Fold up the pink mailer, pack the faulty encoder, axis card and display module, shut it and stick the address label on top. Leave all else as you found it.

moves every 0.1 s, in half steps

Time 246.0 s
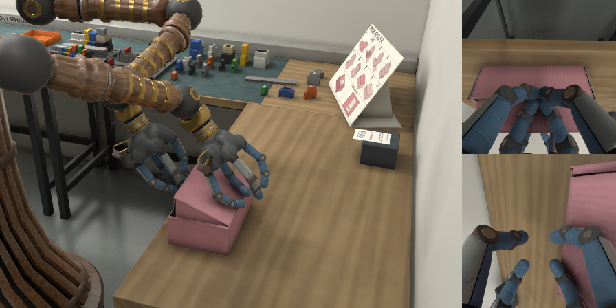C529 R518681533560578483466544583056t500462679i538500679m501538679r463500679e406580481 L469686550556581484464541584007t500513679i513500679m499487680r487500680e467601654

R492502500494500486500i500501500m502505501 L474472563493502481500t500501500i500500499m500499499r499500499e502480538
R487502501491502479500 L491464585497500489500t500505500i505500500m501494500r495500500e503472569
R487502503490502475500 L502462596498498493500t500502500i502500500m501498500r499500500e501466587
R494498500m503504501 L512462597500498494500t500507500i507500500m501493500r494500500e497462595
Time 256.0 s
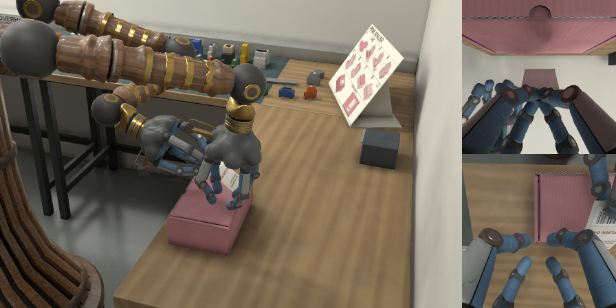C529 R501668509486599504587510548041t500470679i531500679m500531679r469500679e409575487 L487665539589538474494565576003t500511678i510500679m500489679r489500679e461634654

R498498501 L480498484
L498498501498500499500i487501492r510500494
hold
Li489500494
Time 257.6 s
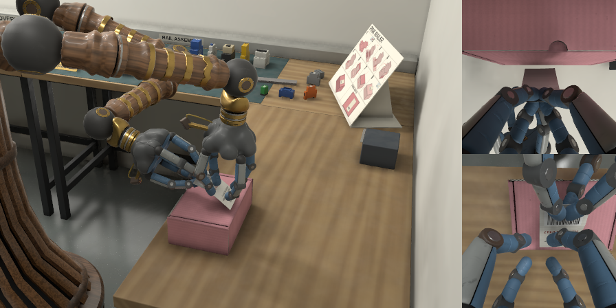C529 R500671525491600502587507548041t500470679i531500679m500531679r469500679e410573489 L484674537589537474495566575003t500511678i510499679m499488679r489500678e460638652

R491528576498500491500e514506518 L490534506
R489544540498500491500e507514506 L486530504
R489550516499500489500 L487526503m500508496
R493550504499500489500 L489524503
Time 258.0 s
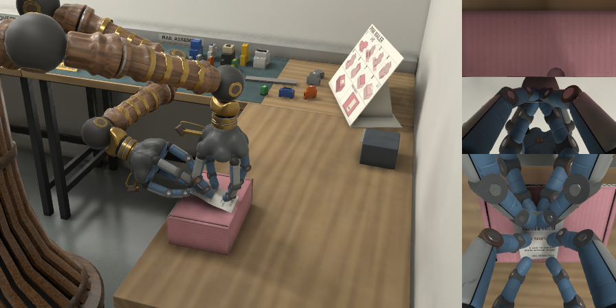C529 R498681533498600501588501548041t500470679i531500679m500531679r469500679e411573491 L482681538589537474494566575003t500511678i510499679m499488679r489499678e458642652

R494542500 L493514504m501511494
R495530503
R498524501 Lt500492495i487500492m501513492r513501492
R498524501 Lt500490494i485498491m501514492r515501491
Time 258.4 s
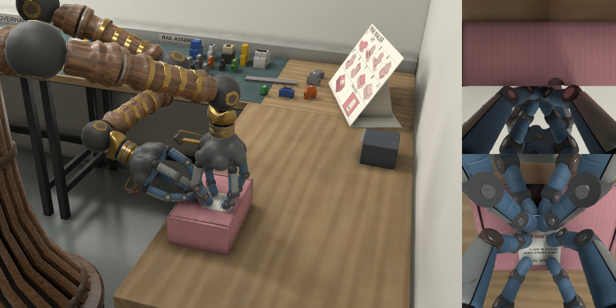C529 R498685533499600501588500548040t500470678i530499679m500530679r470499678e411576490 L482683538589538474494565575005t500512679i512502680m499488679r488500679e458644652

Rt500499501 Lt500488493i483497489m501515491r516500490
Lm501514492
R498520499 L498490501
Rt500498501r500501501 Lt500489494r515501491
Ri500501501 L499498502500500500500
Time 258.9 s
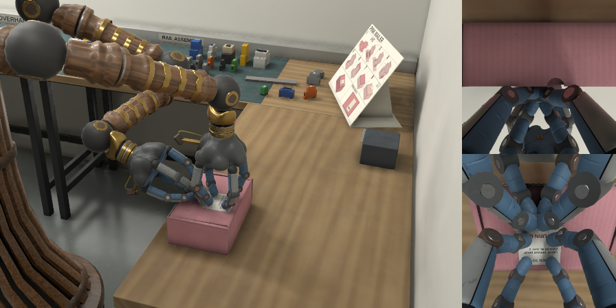C529 R498685534499600500588500548040t500470678i530499679m500530678r470499678e411577490 L482683538588539474494565575004t500512679i512502680m499489679r489500678e458644652

hold
Rr500502501 L499498502
Ri500502500
L499500502500500500500
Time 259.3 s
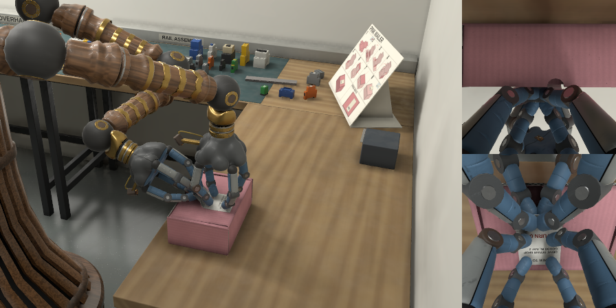C529 R498685533500600500588500548040t500470678i530499679m500530678r470499678e411577490 L482683538588540474493565576004t500512679i512501679m499489679r489500678e458644652

Rm500501501
Rr499503501
Rt500498502r499503502 L500498500
Ri501501501
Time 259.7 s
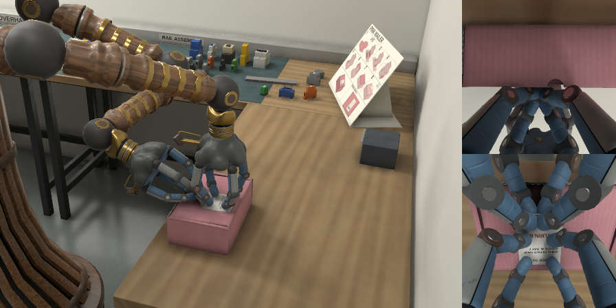C529 R498685533500600500588500548040t500470679i530500679m501530678r471499678e411577490 L482684538587541474492565576003t500511679i511501679m499489679r489500678e458644653

Ri501501501r498503502 Lt500495497i491498495m501507496r508502495
Ri500499500 Lt500500499i500499500m501500500r500501500
Rm499502502 Lt500502500i502499500m501498500r498501500
Rr497503502 Lt500502500i503499500m501497500r498501500
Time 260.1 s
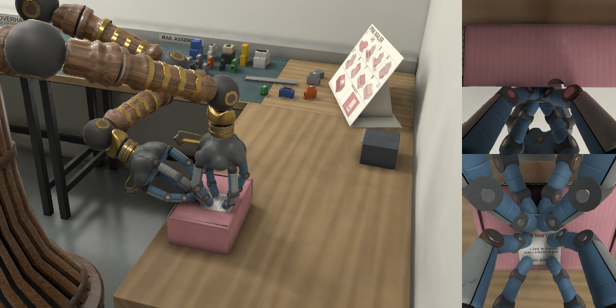C529 R498685533500600500588500548040t500470679i530500679m501530678r471500678e411577490 L482684538587541473492565576006t500513679i512502680m499487679r487500679e458644653

Rm498502502 Lt500503500i504498500r498501500
Lt500503500i505498500m501497500r497500500
Rt500497500r496503502 Lt500509500i512498500m501492500r492500500
Rm498503502r496503502 Lt500511500i514497500m501490500
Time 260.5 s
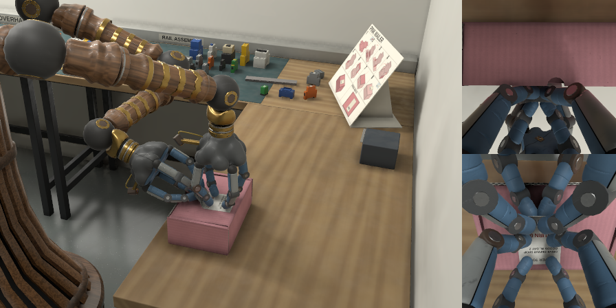C529 R498685534501600500588500548040t500470679i530500679m501529679r471500679e411577490 L482683538587541473493565575012t500515678i513502678m500484679r484500679e458644653

Lt500512500i515497500m501491499
Rr495503502 Lt500511502i516496502m501495500
Rt500499501m497504502 L486502506t500511503i517496503
Rm497505502r494504502 L472496511502496494500i513496504m500497501r501500500
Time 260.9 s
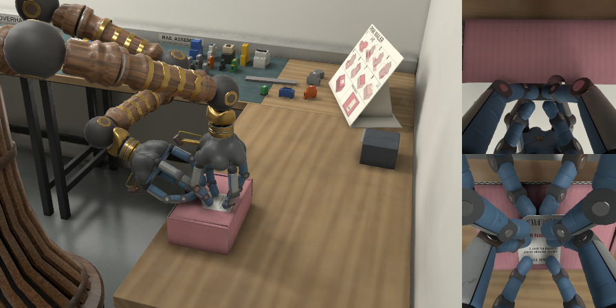C529 R499685534501600500588499548040t500469679i530500679m501528678r471499678e411577489 L482682538587541473492565575026t500522677i518501676m501477678r478500679e458643653

L457492511501498496500t500499500i500499500m499504498r507500497
Rr494504503 L450492509502500501500t500490497i488500495m499511495r512500494
Rt500500501m498507503 L446492508503502503500t500487495i481500490m500514493r514500492e498502491
L456492510503502503500t500493497i489500494m500509496r507500495e500498494
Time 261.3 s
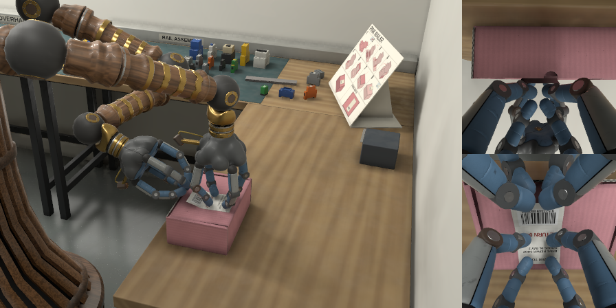C529 R498685534501600500588500548040t500469679i530500679m500529678r471501678e411577490 L474681540587542475491564576014t500518676i514500674m500485674r488500674e457645652

Rm497507503r493503503 L473496509t500506503i510500505m500492505r488500505
Rr493502503 L488500505501500502500
hold
Rm497507503r492501503
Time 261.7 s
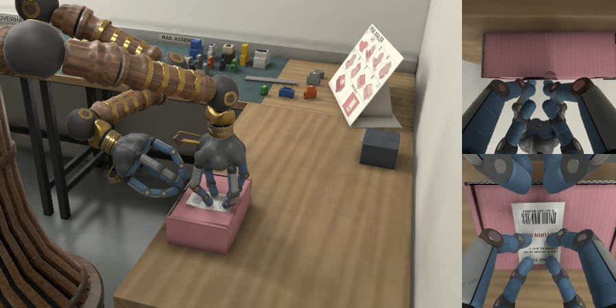C529 R498685534501600500588499548040t500470679i530500679m500529678r471501678e411577489 L470680541586544475490563577026t500523678i522500679m500478679r478500678e457645651

Li501500500
Rm497508504r492501504 Lm500499500
Rr492500504
Rt500499500r491500504
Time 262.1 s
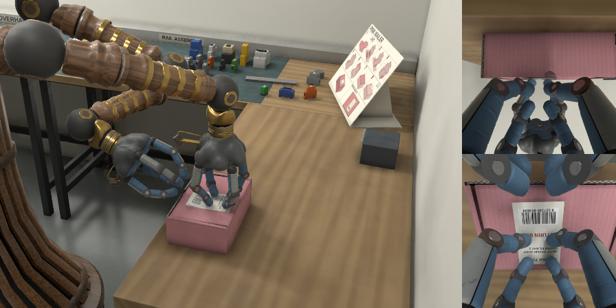C529 R498685534501600500588500548040t500470679i530500679m500529678r471501678e411577490 L470680541586544475490563577028t500524679i523500679m500477679r476500679e457645651

hold
Rm497509504
hold
Rm497510504r490500504
L499502502
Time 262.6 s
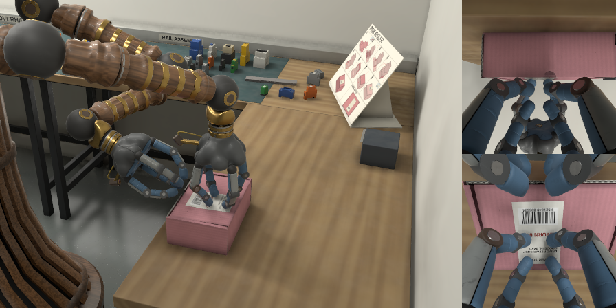C529 R498685534501600500588499548040t500469679i530500679m500529678r471501678e411577489 L470680541586544475490563577028t500524679i523500679m500476679r476500679e457645651

Rm497511504 L484518506504500509500
L466536509507500521500
R496516501m497511505r489499505 L471546508506500522500
R492512500m497512505 L489546503505500520500e492520508
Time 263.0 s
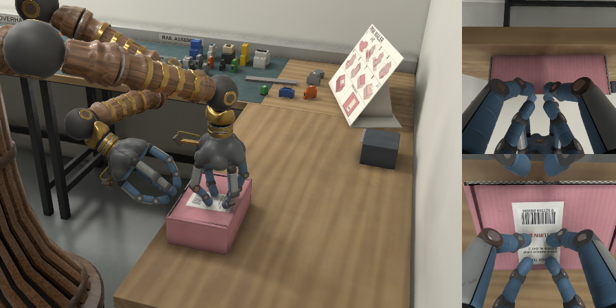C529 R498685534501600500588499548040t500469679i530500679m499529679r470501679e411576489 L465689543580556477482559579028t500524679i523500679m500476679r476500679e455650652

R487508503r489499505 L504548499505500518500e493514509
R481506503m499511504r490498504 L513544497504500516500e493514509
R469508506t500501500r491496504 L511528499503500511500e495510509
R458508509m503507502r493495503 L504512501e497504503
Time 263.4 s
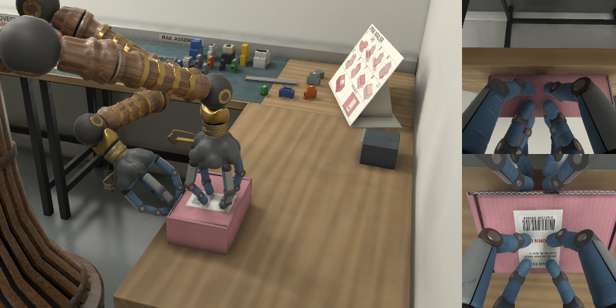C529 R494684535502600500588499548048t500469679i530500679m495538682r463503681e409574488 L466697542574564479476554581027t500524679i523500679m500478678r478501678e454653654

R453510512m504503501r497494502 L502502501
R455512512m504499500r500494500 Lr498499501
R457512513501500504500m504497499r502494499 Lm499498501
R459508512m504495499r504494499
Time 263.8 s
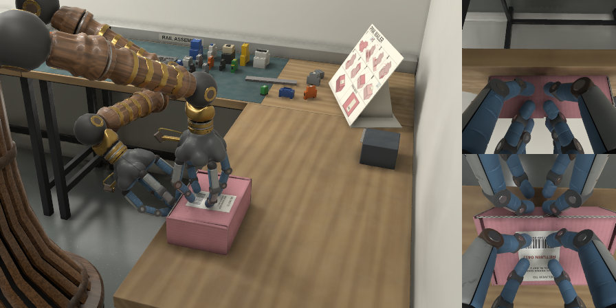C529 R486685537502600499588499548048t500470679i530500679m498538681r463499681e406571485 L466697542574564479476554581027t500524679i523500679m500478678r477501678e454653654

R473484507m504494499r504496499e494488498 Lm499497501
R487454501t500498500i502500500m503497499r503497499 L499496502r497498501
R499432487m500498498r502502498e487494486 L487484511
R501430473m499498498r502503498e482506474 L471470521t500502500i503500500m500495501r495499501
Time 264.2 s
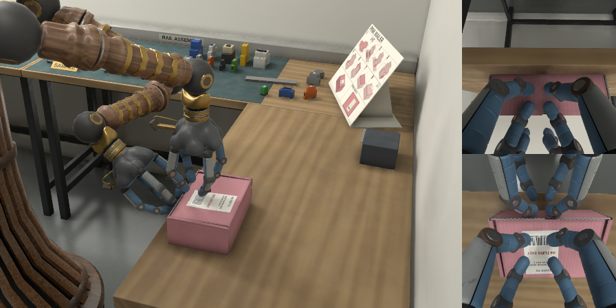C529 R484675536500600500588500548045t500468679i531500679m502533680r467497680e403566482 L465695544574564478476554581030t500524679i523500679m500475679r475499679e454653654

R504442457501500504500t500495500i506500500m498503499r497503499e484506477 L474460534501500504500m500497500r497500500
R507454446501500504500t500498500i502500500m499501500r499502500e488502484 L489454547504498509500t500502500m500498500r499501500
R510462441501500504500t500493500i507500500m499507500r493501500e487500486 L505452557504498514500t500505500i505500500m500496499r496501499
R510462441t500498500i502500500m500502500r498501500e489500489 L513452564504500516500t500503500i503500500m500499500r498501500
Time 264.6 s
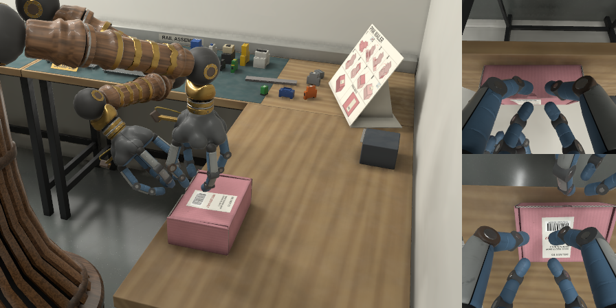C529 R485666525498600501588501548050t500465679i535500679m500535679r465500679e398565478 L463687552570569480473551581035t500527679i527500679m500472679r473500679e455650661

R508460440501500502500t500493500i507500500m500507500r493500500e491500489 L515450566504500516500t500507500i508500500m500493500r493500500
R506462441501500504500t500499500i502500500m500502500r498500500e492500492 L515450566506500516500t500502500i503500500m500498500r498500500
R508462442t500494500i507500500m500507500r493500500 L515450564506500516500t500507500i507500500m500493500r493500500e517450557
R507464444499500502500t500490500i510500500m500510500r490500500 L515450564506498516500t500502500i502500500m500498500r498500500e529416560
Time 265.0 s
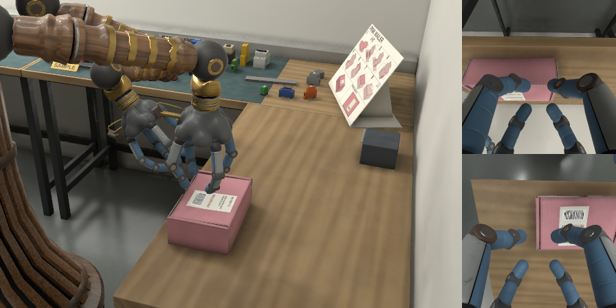C529 R488657510495600502587503548063t500459679i541500679m500541679r459500679e395564475 L466675568559578482467544583048t500534679i533500679m500467679r467500679e458644674

R504476464i510500500m500510500 L515448564506498514500t500507500i507500500m500493500r492500500e530398564
L514452562506500516500t500507500i508500500m500492500r492500500e521396566
R498498501 L509468542e510434546
L503486518e502476515
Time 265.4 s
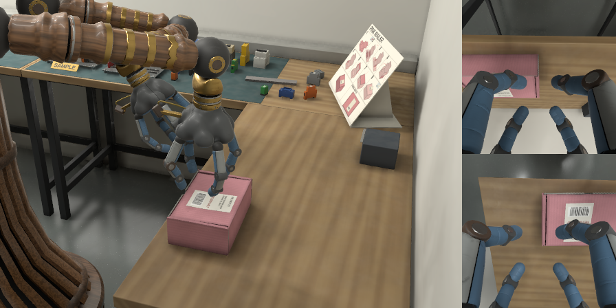C529 R488655507495600502587503548080t500450679i549500679m500549679r451500679e394563474 L468667578553583484464539584061t500541679i540500678m500460679r460500679e462625687

Le500496500
hold
hold
hold
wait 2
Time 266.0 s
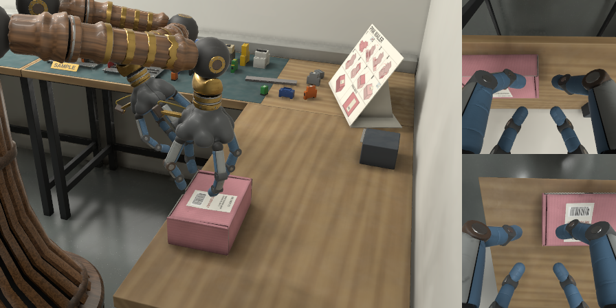C529 R488655507495600502587504548080t500450679i550500679m500550679r451500679e394563474 L468667578553584485463539585064t500542679i542500679m500458679r458500679e462624687

L496498501
hold
L498500501
hold
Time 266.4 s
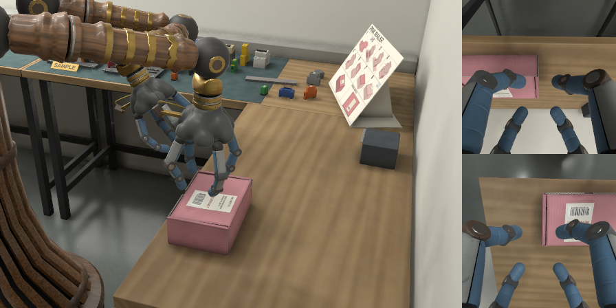C529 R488655507495600502587503548080t500450679i550500679m500550679r451500679e394563474 L468667578553584485463539585064t500542679i542500679m500458679r458500679e462624687

hold
hold
hold
hold
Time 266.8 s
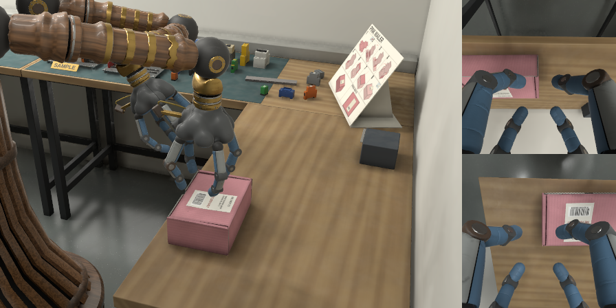C529 R488655507495600502587504548080t500450679i550500679m500550679r451500679e394563474 L468668578553584485463539585064t500542679i542500679m500458679r458500679e462624687

hold
hold
hold
hold
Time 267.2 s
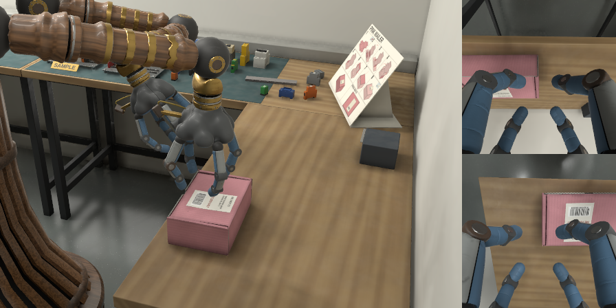C529 R488655507495600502587503548080t500450679i550500679m500550679r451500679e394563474 L468668578553584485463539585064t500542679i542500679m500458679r458500679e462624687

done
